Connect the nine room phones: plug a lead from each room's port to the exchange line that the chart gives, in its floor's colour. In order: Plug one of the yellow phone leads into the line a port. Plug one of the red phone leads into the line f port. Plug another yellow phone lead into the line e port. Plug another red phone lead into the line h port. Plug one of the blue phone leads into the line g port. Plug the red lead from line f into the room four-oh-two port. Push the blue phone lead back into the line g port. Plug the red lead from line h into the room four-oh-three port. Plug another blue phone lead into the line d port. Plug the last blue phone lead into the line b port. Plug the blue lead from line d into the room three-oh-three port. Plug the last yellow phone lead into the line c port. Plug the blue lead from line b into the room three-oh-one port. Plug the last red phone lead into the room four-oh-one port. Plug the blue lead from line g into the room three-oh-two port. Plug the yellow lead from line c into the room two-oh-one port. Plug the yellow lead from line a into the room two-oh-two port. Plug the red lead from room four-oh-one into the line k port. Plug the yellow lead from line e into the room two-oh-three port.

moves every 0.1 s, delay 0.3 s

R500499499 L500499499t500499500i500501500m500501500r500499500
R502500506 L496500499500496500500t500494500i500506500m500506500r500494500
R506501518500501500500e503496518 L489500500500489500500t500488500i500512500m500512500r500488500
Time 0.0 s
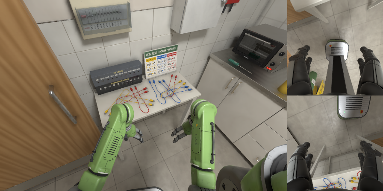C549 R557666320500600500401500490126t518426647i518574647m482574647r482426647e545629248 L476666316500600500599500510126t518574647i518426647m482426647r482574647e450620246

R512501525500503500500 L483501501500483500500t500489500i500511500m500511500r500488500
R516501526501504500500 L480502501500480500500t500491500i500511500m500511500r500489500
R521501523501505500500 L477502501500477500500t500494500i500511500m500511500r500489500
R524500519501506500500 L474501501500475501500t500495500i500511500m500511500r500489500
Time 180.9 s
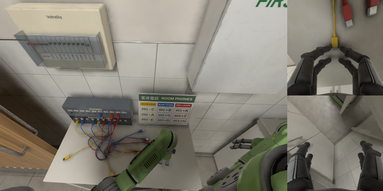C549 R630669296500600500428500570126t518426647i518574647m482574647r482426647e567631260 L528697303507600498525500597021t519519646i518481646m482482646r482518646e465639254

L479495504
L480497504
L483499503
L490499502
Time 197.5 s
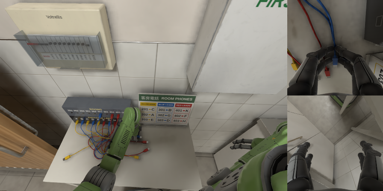C549 R630669296500600500428500570126t518426647i518574647m482574647r482426647e567631260 L482699336500600500524500597000t519507648i518491648m482486647r482516646e456639264

Lt500478488i500529483m500527487r500473487
Lt500481490i500524486m500521490r500480490
Li500525486m500521490r500479490
Lt500483491i500524487
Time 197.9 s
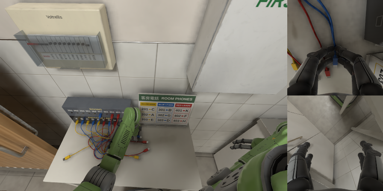C549 R631669296500600500428500570126t518426647i518574647m482574647r482426647e567631260 L482699336500600500524500597000t519506648i518492648m482488646r482514646e456639264

Lt500482490i500525486m500522489r500478489
Li500526485m500523488r500477489
Lt500481489m500524487r500476488
Lt500480489i500527484m500525487
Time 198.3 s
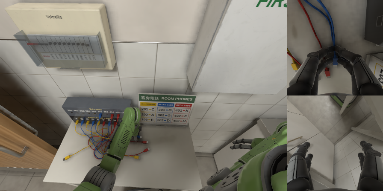C549 R631669296500600500428500570126t518426647i518574647m482574647r482426647e567631259 L482700336500600500524500597000t519504647i518493647m482488646r482513646e456639264

Lt500479488i500528483m500526486r500474487
Li500529482m500527486r500473486
Li500530482m500528485
Lt500478487i500531481m500528484r500472485
Lt500477486i500531480m500529483r500471484
Li500532479m500530483r500470484
Lt500476485i500533478m500530482r500470483
Lm500531482r500469482
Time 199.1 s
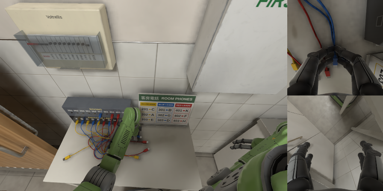C549 R631669296500600500428500570126t518426647i518574647m482574647r482426647e567631259 L482700336500600500524500597000t518504647i518494647m482489646r482513646e456639264

Lt500475485i500534477m500532481r500468482
L499498499t500474484i500535476m500533480r500467481
L499492499t500474483i500536475m500534479r500466480
L498485498t500473482r500466479
L494479492t500472482i500537474m500535478r500465479
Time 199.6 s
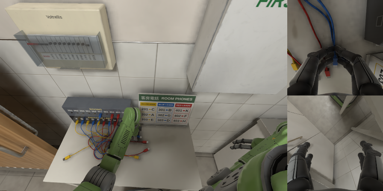C549 R631669296500600500428500570126t518426647i518574647m482574647r482426647e567631259 L482700336500600500524500597000t519504647i518494646m482489646r482513645e456639263

L487477485t499471480i500539471m500537475r500463476
L474482476500496500500t499469479i500540469m500539473r500461474
L461488469500490500500t499468478i500541468m500540472r500460473
L452490468499481500500
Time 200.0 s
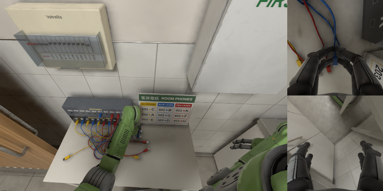C549 R630669296500600500428500570126t518426647i518574647m482574647r482426647e567631259 L481693334500600500524500597000t519505647i518494646m482489645r482513645e454639260

L448490471499473500500
L447491476499467500500
L447492481499464500500
L450486487499463500500
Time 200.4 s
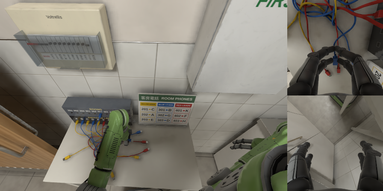C549 R631669296500600500428500570126t518426647i518574647m482574647r482426647e567631260 L464687322501600501503499600000t519505647i518494646m482489645r482513645e448640246

L452480491499463501500
L454479497499463501500
L454479503499462501500
L456475511499463500500
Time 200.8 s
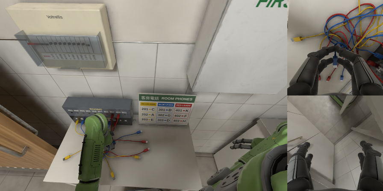C549 R631669296500600500428500570126t518426647i518574647m482574647r482426647e568631260 L442681316502600501452500588000t519505647i518494646m482489645r482513645e446639241

L460472518500466500500
L464482528500467501500
L469496536499470501500
L476504541500476501500
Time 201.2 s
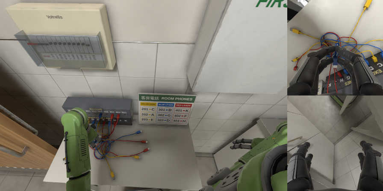C549 R631669296500600500428500570126t518426647i518574647m482574647r482426647e568631260 L422670320502600502411501545000t519505647i518494646m482489645r482513645e442634250

L484507540501484501500
L491500534501492500500
L495491527
L498489518502500501500
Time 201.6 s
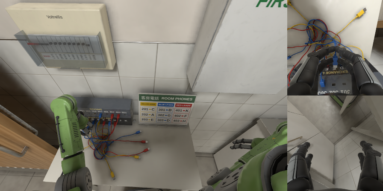C549 R631669296500600500428500570126t518426647i518574647m482574647r482426647e568631260 L412670334501600501401501512000t519505647i518494646m482489645r482513645e435634268

L500492510
L500495504
hold
hold
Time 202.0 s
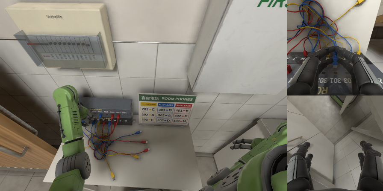C549 R631669296500600500428500570126t518426647i518574647m482574647r482426647e568631259 L410667345500600501400500507000t519505647i518494646m482489645r482513645e433631276

hold
hold
hold
hold
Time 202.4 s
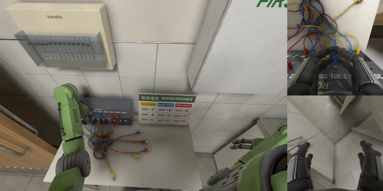C549 R631669296500600500428500570126t518426647i518574647m482574647r482426647e568631259 L410667346500600502400500508000t519504647i518494646m482489645r482513645e433631276

Le501480496
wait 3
L499500501498500500500
L499499503496499500500
L499499505
L499499505
Re500501500 L500500505e500494504
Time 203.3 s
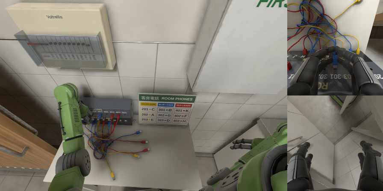C549 R631668296500600500428500570126t518426647i518574647m482574647r482426647e568631260 L410667347500600499400500507000t518504647i518494646m482489645r482513645e432629278

L500499504
L500499504
L500499505
L500499506
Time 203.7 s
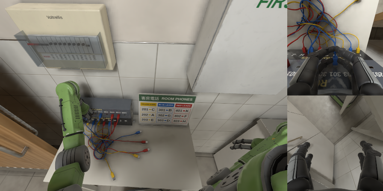C549 R631669296500600500428500570126t518426647i518574647m482574647r482426647e568632259 L410667349500600498400500507000t518504647i518494646m482489645r482513645e432628280

L500500507
L500499507
L500499508
L500499508
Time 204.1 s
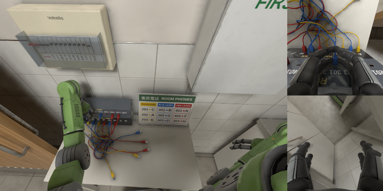C549 R631669296500600500428500570126t518426647i518574647m482574647r482426647e568632260 L410667352500600498400500507000t518504647i518494646m482489645r482513645e432627283

L500499507
L500499505
L500499503
L499499501
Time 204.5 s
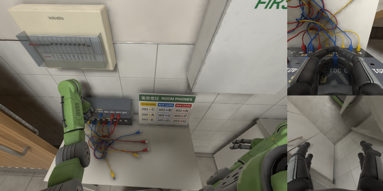C549 R631669297500600501428499570126t518426647i518574647m482574647r482426647e568632261 L410668354500600498400500507000t518504647i518494646m482489645r482513645e431627285

L500499499
L500499498
L500499498
L500499498
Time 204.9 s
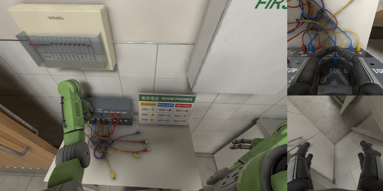C549 R631669296500600500428500570126t518426647i518574647m482574647r482426647e568632260 L410667352500600498400500507000t518504647i518494646m482489645r482513645e432627283

hold
hold
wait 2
L500499497
hold
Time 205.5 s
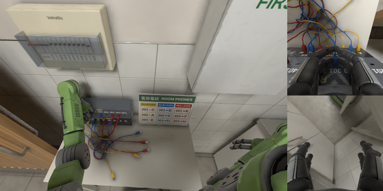C549 R631669296500600500428500570126t518426647i518574647m482574647r482426647e568632259 L410667351500600498400500507000t518504647i518494646m482489645r482513645e432627282

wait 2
Lt500471480i500539471m500538474r500462475
Lt500484489i500524484m500525486r500474486
Lt500504498i500500497m500504498r500494498
Lt500514500i500488501m500493501r500505501
Lt500514501i500485502m500493501r500506501
Lt500510501m500493501r500506501
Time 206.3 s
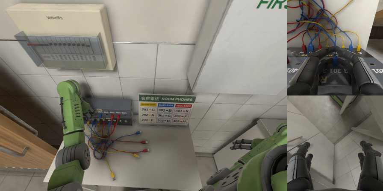C549 R631669295500600500428500570126t518426647i518574647m482574647r482426647e568632259 L410667351500600499400500507000t518505646i518495645m482488646r482513645e432627281

Li500495501m500497501r500503501
Lm500499500r500501500
L499497499m500501500r500499500
L500491498
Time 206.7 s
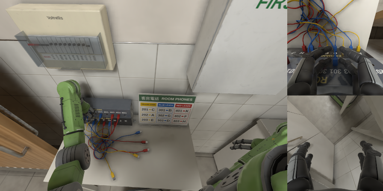C549 R631669296500600500428500570126t518426647i518574647m482574647r482426647e568632260 L410667351500600499400500507021t518519647i518481647m482481647r482519647e432627282

L501487492
L505489480
L510495468500502500500
L516502460500507500500
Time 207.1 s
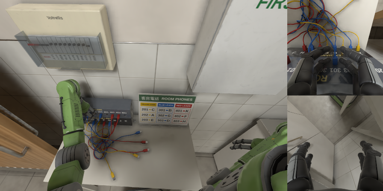C549 R631669296500600500428500570126t518426647i518574647m482574647r482426647e568632259 L410665350500600499400500507022t518519646i518481647m482481647r482519647e432626281

L522508457500514500500
L528512458499521500500
L534515463499525499500
L537521471499528499500
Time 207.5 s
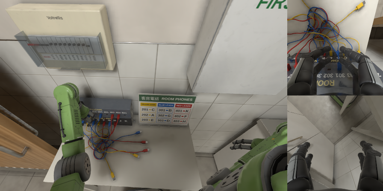C549 R631669296500600500428500570126t518426647i518574647m482574647r482426647e568632259 L415664337499600500401499514022t518519646i518481647m482482647r482519647e438629266

L538527477499530500500
L539528482499530500500
L542527486500531499500
L544524491500532499500
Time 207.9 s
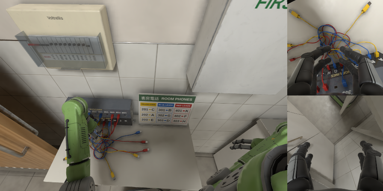C549 R631669296500600500428500570126t518426647i518574647m482574647r482426647e568632260 L430671323499600500413499550022t518519646i518481647m482482647r482519647e444635250

L545520494500533499500
L548518498500532499500
L550515501500531499500
L552510505500529498500
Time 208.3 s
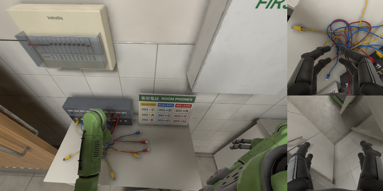C549 R631669296500600500428500570126t518426647i518574647m482574647r482426647e568632260 L449682318498600499446500584022t518519646i518481647m482482647r482519647e447639244

L552507509500525498500
L549506512501519499500
L543505513501513498500
L534505514501507498500
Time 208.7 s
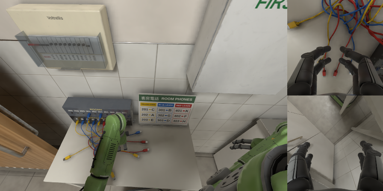C549 R631669296500600500428500570126t518426647i518574647m482574647r482426647e568632260 L473689320499600499492501600022t518519646i518481647m482482647r482519647e450640249

L524505513
L515505510
L507504507
L502502503
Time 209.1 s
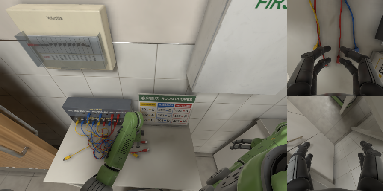C549 R630669296500600500428500570126t518426647i518574647m482574647r482426647e567632260 L489692325499600500505500600022t518519646i518481647m482482647r482518647e456640257

hold
Le500484500
hold
hold
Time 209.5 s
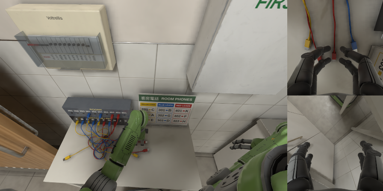C549 R630669296500600500428500570126t518426647i518574647m482574647r482426647e567632259 L491693328500600500505500600022t518519646i518481647m482482647r482518647e457639259

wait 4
L499500499
Le500484501
Le500484501
Le500484501
Le500484501
hold
hold
L499506499e501507502
L500512499
L500513499
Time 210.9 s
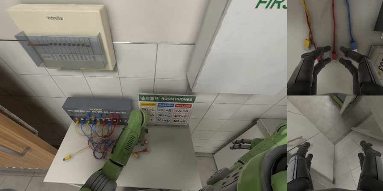C549 R630669296500600500428500570126t518426647i518574647m482574647r482426647e567632260 L491693328500600500505500600022t518519646i518481647m482482647r482518647e457640259

L500511499
L499509499
L499505499t500498500i500503500m500503500r500497500
L499502499t500495500i500505500m500505500r500495500
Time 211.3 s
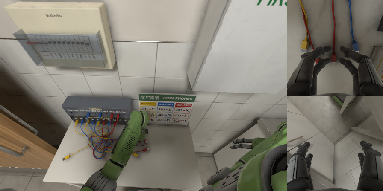C549 R630668296500600500428500570126t518426647i518574647m482574647r482426647e568631260 L491696328500600500505500600022t518519646i518481647m482482647r482518647e457641259

Li500505500m500505500r500495500
Lt500495500i500506500m500506500r500495500
Lt500495500i500506500m500501500r500497500
Lt500495500i500506499r500500499
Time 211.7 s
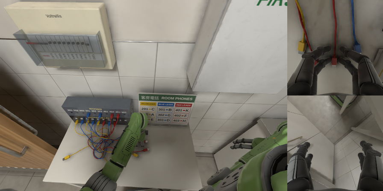C549 R630668296500600500428500570126t518426647i518574647m482574647r482426647e568631260 L491699328500600500505500600015t518516646i518484647m482485647r482515647e457641258

Lt500495500i500506500r500500499
Lt500495500i500505500
Lt500495500i500504500
Lt500495500i500506500
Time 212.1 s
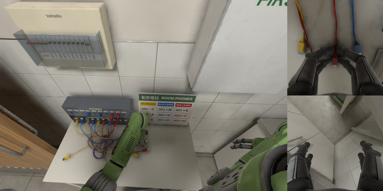C549 R630668296500600500428500570126t518426647i518574647m482574647r482426647e568631260 L491699328500600500505500600001t518509646i518492647m482485647r482515647e457641258

Lt500494500i500507499
Lt500496499i500505499m500502499
Lt500486493i500520489m500520492r500481493
Lt500475484i500536475m500536480r500465481
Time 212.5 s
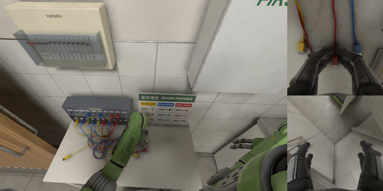C549 R630668296500600500428500570126t518426647i518574647m482574647r482426647e568631260 L491699328500600500505500600000t518506648i518494648m482485647r482515647e457641258

Lt500468477i500545462m500544469r500456470
hold
Li500545463
hold
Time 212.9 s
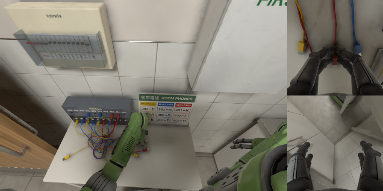C549 R630668296500600500428500570126t518426647i518574647m482574647r482426647e568631260 L491699328500600500505500600000t518504647i518494648m482488646r482513646e457641258

hold
L499492499
L498485499
L492479496
L484476493499499500500
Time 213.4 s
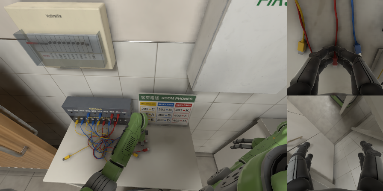C549 R630668296500600500428500570126t518426647i518574647m482574647r482426647e568631260 L491698328500600500505500600000t518503647i518494648m482488646r482512646e457641258

L472475491499493501500
L462475491500487501500
L460475491500480501500
L461473493499474500500
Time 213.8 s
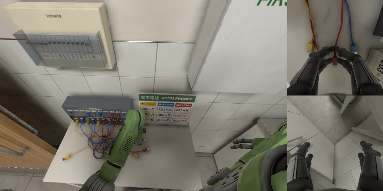C549 R630668296500600500428500570126t518426647i518574647m482574647r482426647e567631260 L482686325500600500498500600000t518503647i518494648m482488646r482512646e454639256

L463473495499470500500
L465473497499468501500
L467473499499465501500
L467474502499464501500
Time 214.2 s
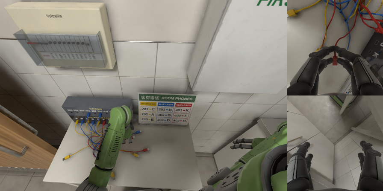C549 R631668296500600500428500570126t518426647i518574647m482574647r482426647e568631260 L468676323500600501466500594000t518503647i518494648m482488646r482512646e450637252

L467476505499464501500
L467479508499463501500
L468486514499463500500
L469492521499465500500
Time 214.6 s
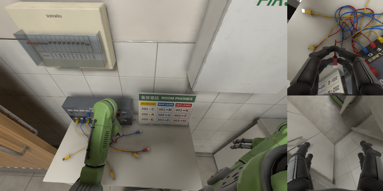C549 R631668296500600500428500570126t518426647i518574647m482574647r482426647e568631260 L454665324500600500423500564000t518503647i518494648m482488646r482512646e447631253

L474496528499470501500
L479499533500477501500
L486503531501487501500
L492507524
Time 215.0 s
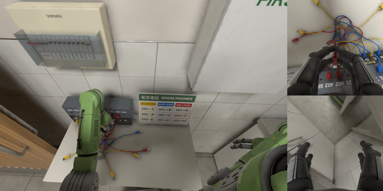C549 R631668296500600500428500570126t518426647i518574647m482574647r482426647e568631260 L441661335500600497401501514000t518503646i518494648m482488646r482512646e445625263

L497509513501499500500
L499509504
hold
L500501498500501500500
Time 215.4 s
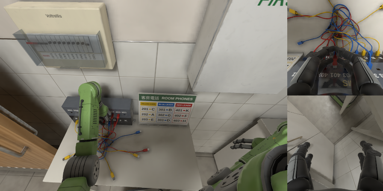C549 R631668296500600500428500570126t518426647i518574647m482574647r482426647e568631259 L438664344500600497400500505000t518503646i518494648m482488646r482512646e443626272

L500500499
hold
hold
hold
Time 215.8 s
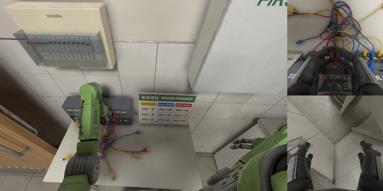C549 R631668296500600500428500570126t518426647i518574647m482574647r482426647e568631260 L438665344500600497400500506000t518503646i518494648m482488646r482512646e443627273

hold
hold
L498500501
L498500503499501500500
L498499505
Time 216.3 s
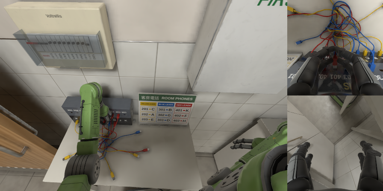C549 R631668296500600500428500570126t518426647i518574647m482574647r482426647e568631260 L438666344500600497400500506000t518503646i518494648m482488646r482512646e443628273

L499499505e500496506
L500499505e500495505
L500499504e500496504
Re500501500 L499499504e500495504
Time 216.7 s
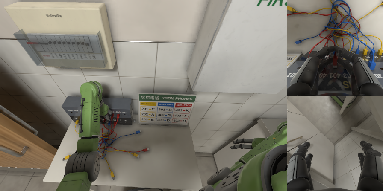C549 R631668296500600500428500570126t518426647i518574647m482574647r482426647e568631259 L438666347500600496400500507000t518503646i518494648m482488646r482512646e443626276

L499499505e500496505
L500499507e500496505
Re500501500 L500500507e500496505
Re500502500 L499499508e500495505
